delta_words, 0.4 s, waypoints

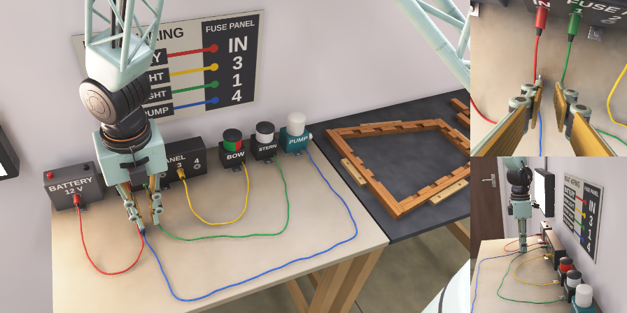R -190 690 506, 0 100 -1, 92 0 39, 20. Camera 735, 1 70 71, 100 -2 0

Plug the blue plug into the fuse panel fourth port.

R left 14 down 6 near 10 tipaway 0
